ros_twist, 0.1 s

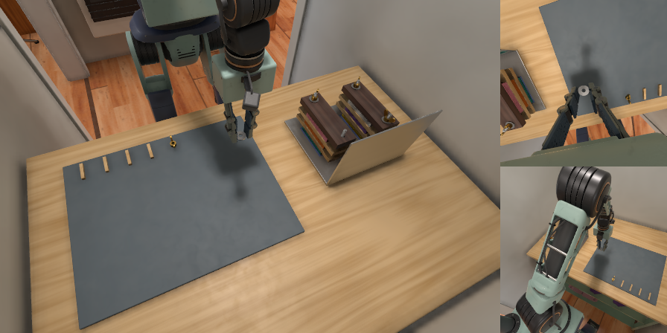R 511 -6 139, 0 -1 -100, -1 -100 1, 24. Base. Camera 862 -169 605, -47 26 -84, 41 91 5

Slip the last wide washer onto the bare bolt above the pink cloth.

twist: {linear: {x: 0.076, y: 0.217, z: 0.033}, angular: {x: 0.00, y: 0.00, z: 0.00}}
gripper: {position: 0.014}
cmd_vel: {linear: {x: 0.000, y: 0.000}, angular: {z: 0.00}}
